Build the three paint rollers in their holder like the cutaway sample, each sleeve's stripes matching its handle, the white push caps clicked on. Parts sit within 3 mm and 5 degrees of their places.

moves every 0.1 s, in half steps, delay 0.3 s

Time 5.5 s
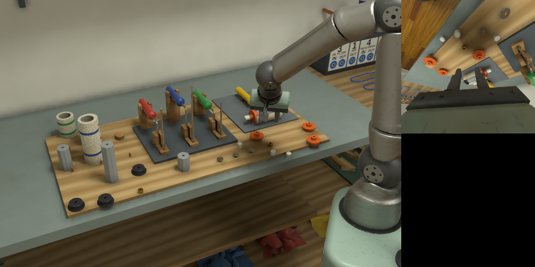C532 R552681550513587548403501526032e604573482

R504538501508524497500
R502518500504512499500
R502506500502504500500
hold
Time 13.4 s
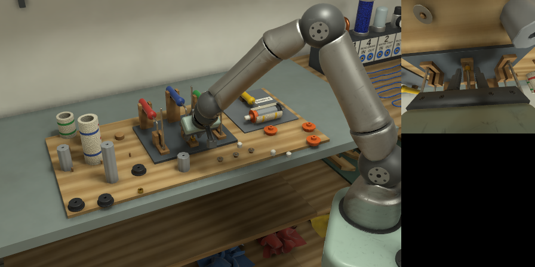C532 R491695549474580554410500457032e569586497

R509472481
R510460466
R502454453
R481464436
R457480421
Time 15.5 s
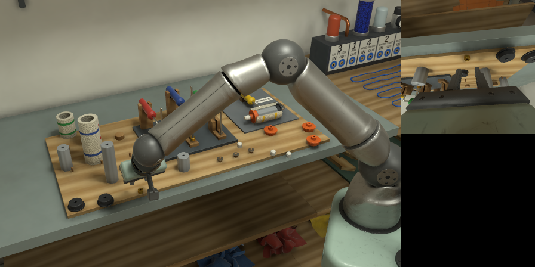C532 R455694493475580554410500457032e545600480

R500530500502500500500
R502532500
R500528498
R500518500
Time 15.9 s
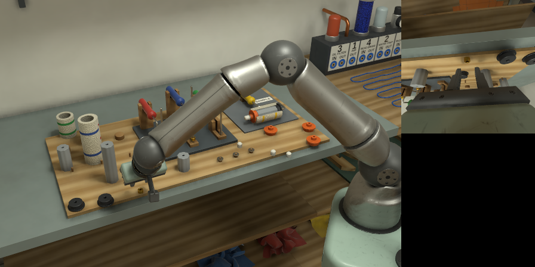C532 R455696493474580554410500457032e545601480

hold
hold
R500500500500500500478
hold
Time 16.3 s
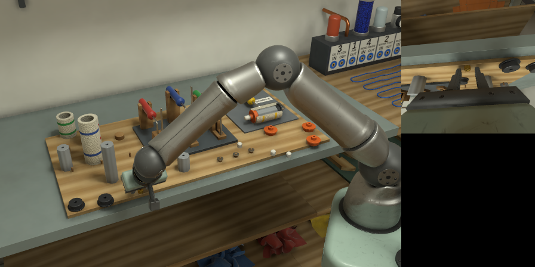C532 R455702493474580555410500457032e542604479

hold
hold
R500498500
R500488500500500500493
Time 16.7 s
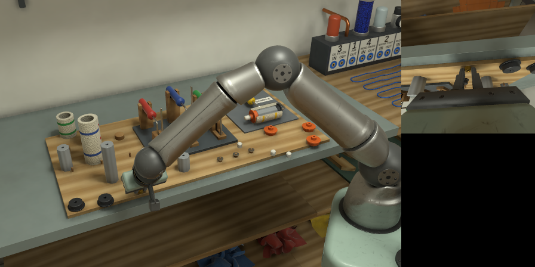C532 R455702493474580555410500457015e542604478

R500474502
R503450508
R504428518
R511418537
R513418553
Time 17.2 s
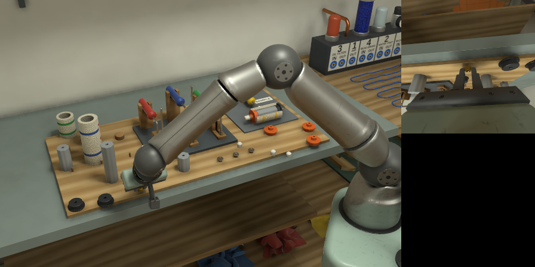C532 R455699493474580555410500457015e543602479

R517422564e545466532
R519426570
R520430576
R521434578
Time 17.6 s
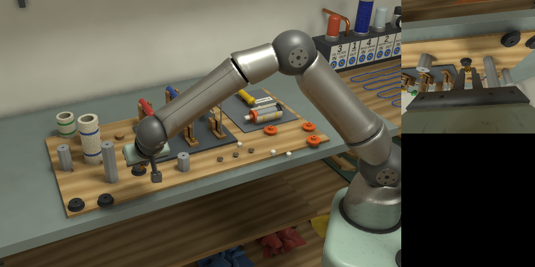C532 R457682500474580555410500457015e552595482

R521440580
R521444582
R521452582
R520466576
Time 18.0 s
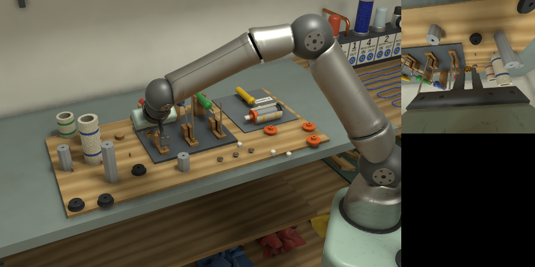C532 R462667517474580555410500457015e562588488

R513490555
R508508531
R504510512
hold
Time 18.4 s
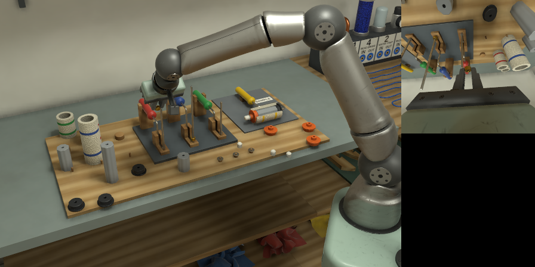C532 R467656534474580555410500457015e568585492

R500500500
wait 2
R498504500
R498506500
R500510500
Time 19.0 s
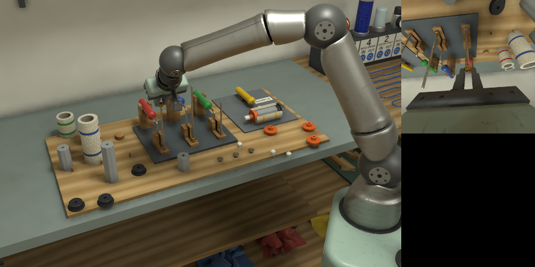C532 R468658538474580555410500457015e569585494

R502510498
R500512498
R500512500
hold
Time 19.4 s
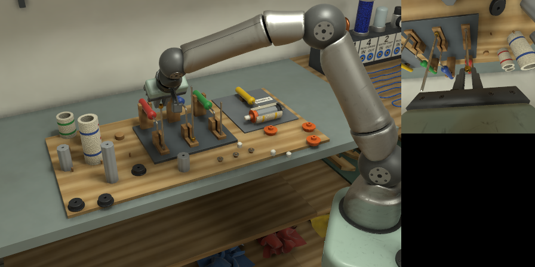C532 R468659538474580555410500457015e568585494

hold
hold
R500516500
R500532500
R498548500e487510510
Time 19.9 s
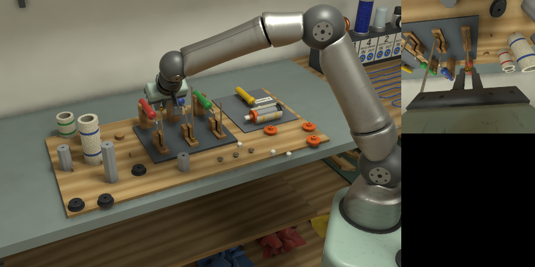C532 R468661538474580555410500457015e568586494

R500558500
R500566502
R500564500
R500564500
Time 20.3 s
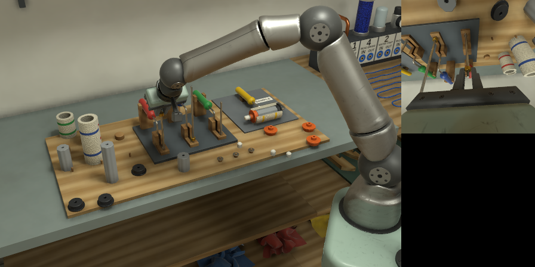C532 R468667538474580555410500457015e566587495

R500564500
R500560500
R500554500
R502540500
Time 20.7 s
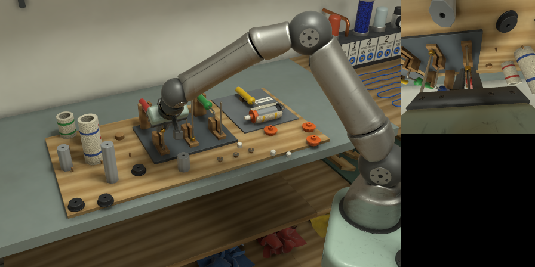C532 R468681538474580555410500457015e561590496

R500524500
R500510500
hold
hold
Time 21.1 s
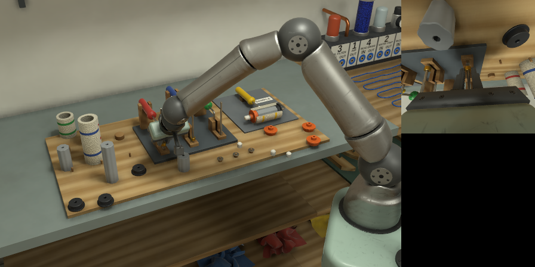C532 R468693538474580555410500457015e556594496

R500500500500500500517
hold
hold
hold
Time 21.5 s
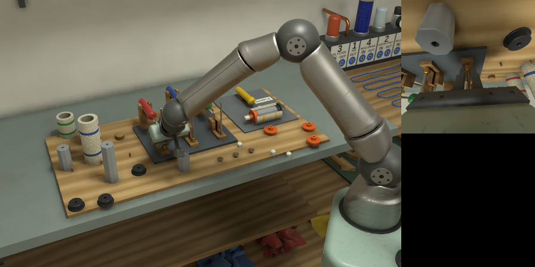C532 R468694538474580555410500457015e555594496

R503492496
R506480487
R511468474
R515458460500498500500
R502456441500494500500e526478484
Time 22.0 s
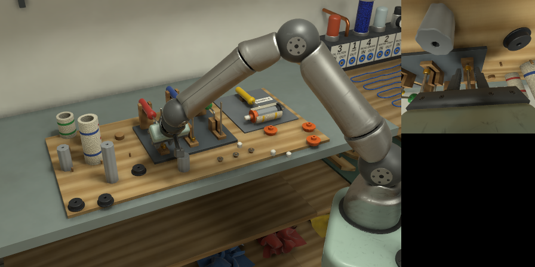C532 R468694538474580555410500457032e556594495

R478466424500490500500
R455478419500488500521
R442482415500484500500
R436488418500480500500
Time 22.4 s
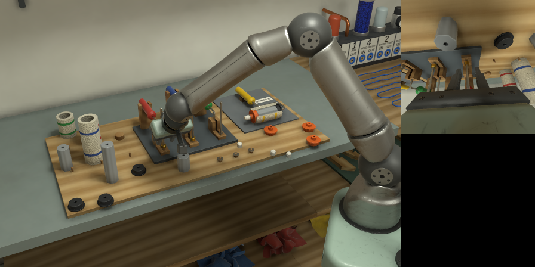C532 R470685529473579554411500455032e561589492

R431494421500480500500
R427496421500478500500
R423500424500478500500
R424502428498478500500e453542492
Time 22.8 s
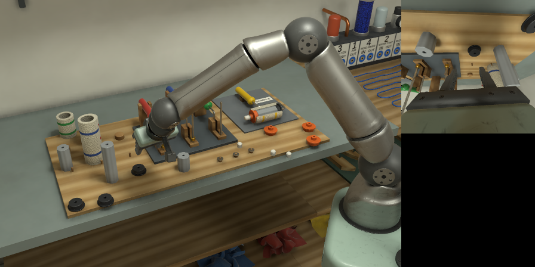C532 R458681511467580551417500445053e557591488

R422506430498478500500e451546493
R419510434500478502500e448554485
R417516435500478502500e445562479
R418526442500482500500e443572479
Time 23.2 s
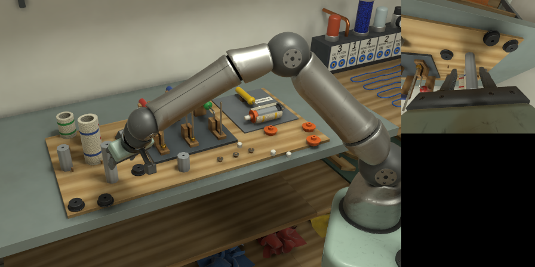C532 R441681494459580544427500432053e547599485

R419536456500484500500
R433540471500488502500
R458536491500494502500
R478522503500496502500
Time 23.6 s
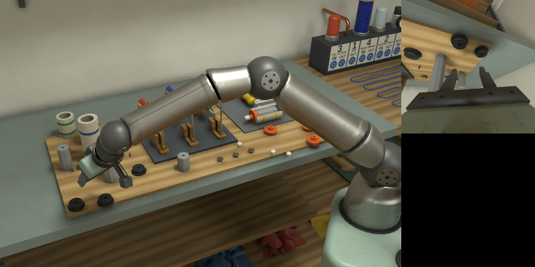C532 R423684481453580538438500422053e535613481

R491510505
hold
hold
R502510500
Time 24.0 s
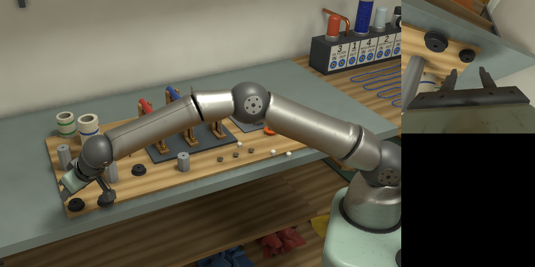C532 R413692478451580535443500418053e527625478

R502524500
R500534500
R500536500
R502528500
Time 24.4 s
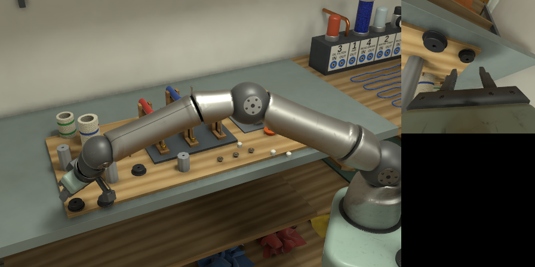C532 R412693478450580534443500418053e527626478

R502518500
R500508500
hold
R500500500500500500474
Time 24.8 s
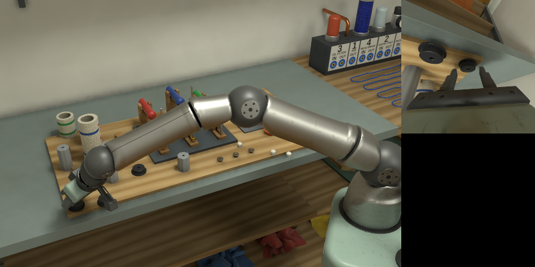C532 R413700478450580534443500418053e526628478

hold
hold
hold
R500498500
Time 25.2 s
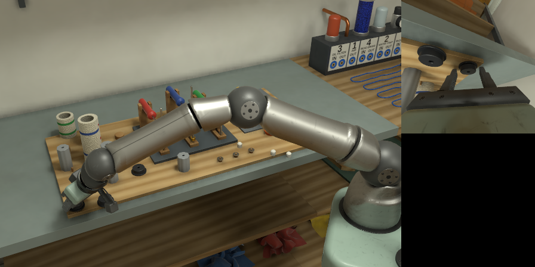C532 R413701478450580534443500418051e526628478

R500488500
R500472500
R503446504498502500500
R507422509500506500500
R519408522500510500500
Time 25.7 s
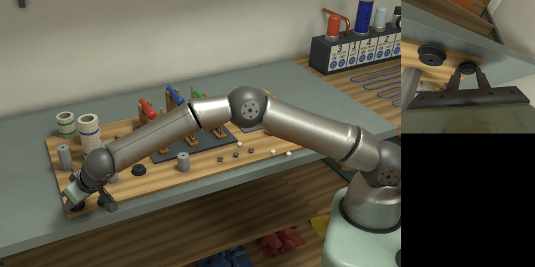C532 R413700478450580535443500418036e526628478

R531408532500512500500e529450518
R541414547500514500500
R548422554500516498500
R552432560500518498500
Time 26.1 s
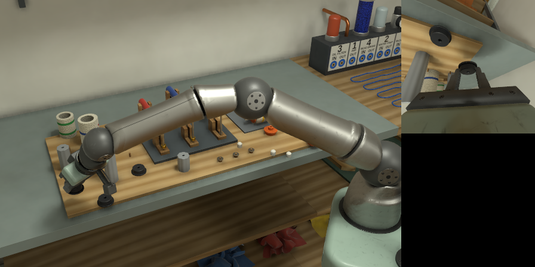C532 R415685480452580536440500420036e530621479

R557438567500518500500
R562446570500518500500
R564452572500520500500
R564460574500520498500
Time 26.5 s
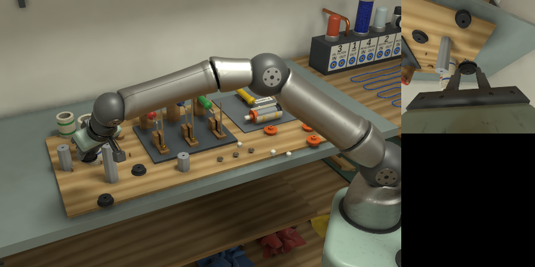C532 R425667491456580541431500428036e539608484

R567464576500518498500e550462526
R567470578500518500500e552464525
R569476578500518500500e551464519
R569484578500518498500e551468515
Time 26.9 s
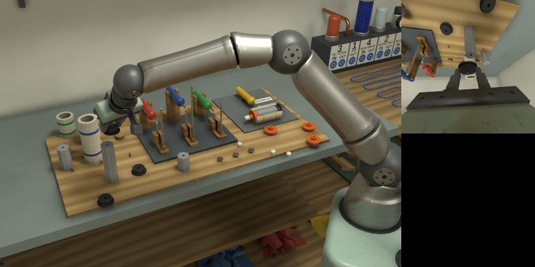C532 R439656507463580547421500438036e550597488

R569492578500516498500e548472514
R564506574500512500500e544476512
R559518567502510500500e536482511
R540526545500508500500
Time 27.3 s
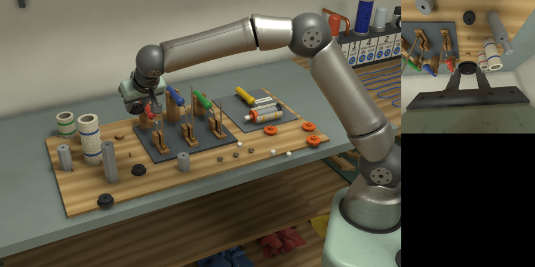C532 R455651524469580552414500450036e562589493

R517528522500504500500
R505518507
hold
R500500498
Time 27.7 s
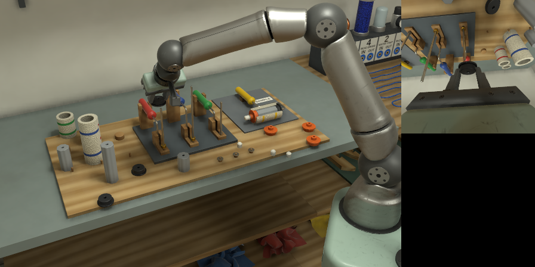C532 R467654537474580554410499457036e570585495

hold
hold
hold
R502502500
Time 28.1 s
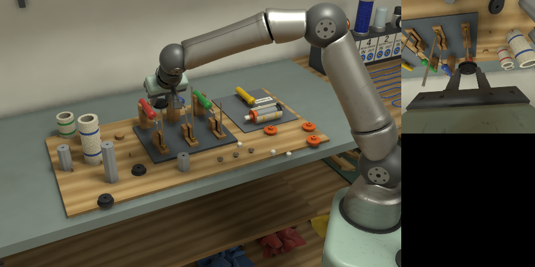C532 R468656538474580554410500457036e570585495

R502506498
R500508500
R500510500
R500510500
R500508498
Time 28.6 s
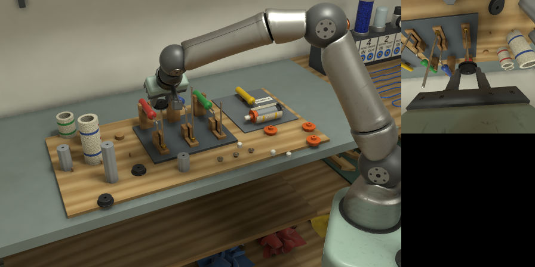C532 R468657538474580554410500457036e570585495

R500508500
hold
hold
hold
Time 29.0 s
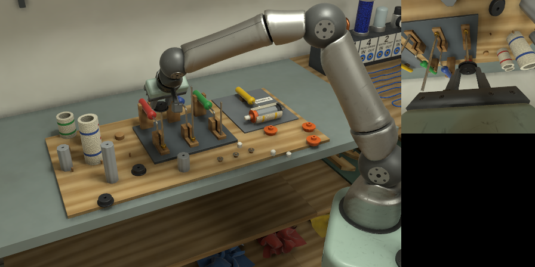C532 R468659538474580554410500457036e569585495

R500516500
R500532500
R500550500
R500562502
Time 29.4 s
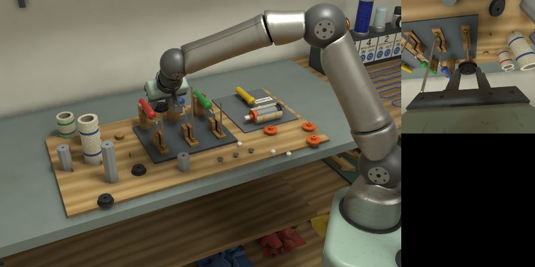C532 R468659538474580555410500457036e569585495

R500568502
R500570500
R500570500
R500570500
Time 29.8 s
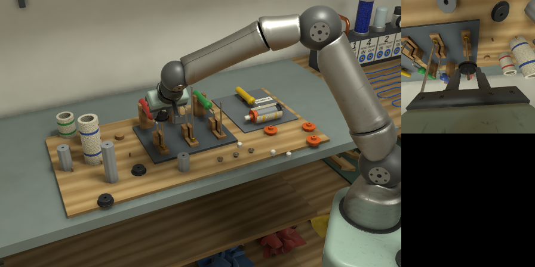C532 R468669538474579555410500457036e567587496

R502570500
R502568500
R500554502e477518511
R500542500
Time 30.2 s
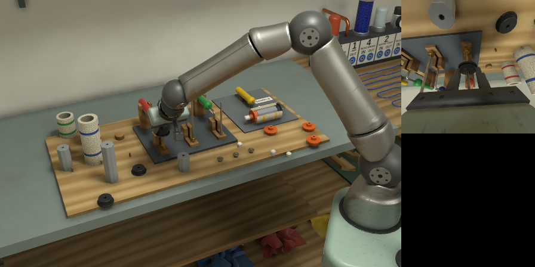C532 R468682538474579555410500457036e562590496

R502532502
R502526500
hold
hold
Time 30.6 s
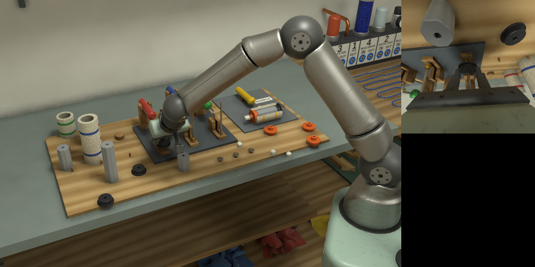C532 R468691538474579555410500457036e558593497

R500512502
R500504502
hold
R500502500500500498517
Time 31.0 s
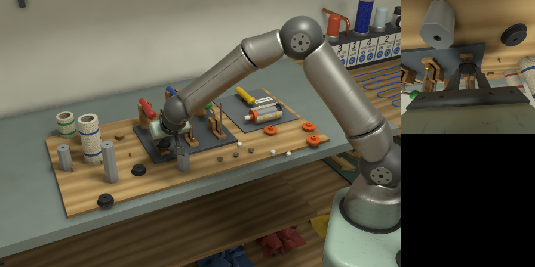C532 R468691538473579555410499457036e557593497

hold
hold
hold
R502498500
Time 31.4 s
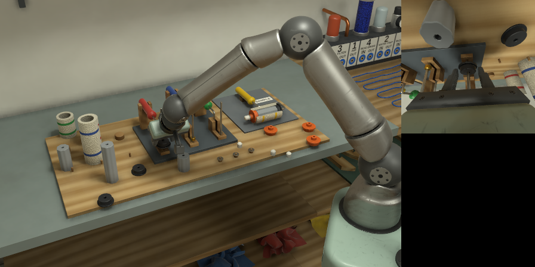C532 R468691538474580555410500457053e557593497

R505486491
R509472481
R511456464
R505448449
R484454429
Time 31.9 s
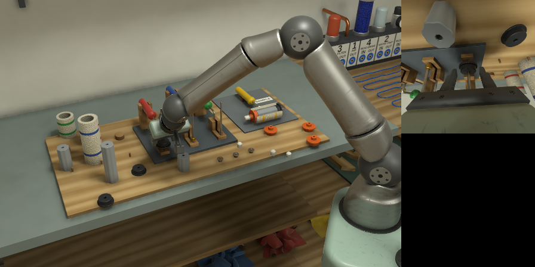C532 R468690537474580555410500457053e558593497

R461472417
R443490409
R435500410e449536479
R432510414
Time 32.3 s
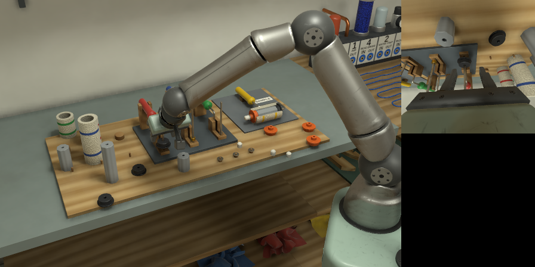C532 R468680526474580555410500457053e562589492

R428516417
R428520417
R429526421
R432536426
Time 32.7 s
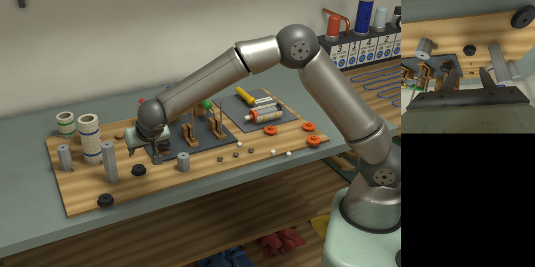C532 R454679507475580554410500457053e551596486

R439542434
R457540453500500502500
R476532475
R489518491
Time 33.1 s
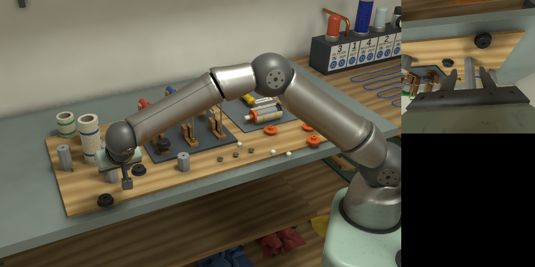C532 R439685490475580555410501457053e537610478

hold
hold
hold
R502512502
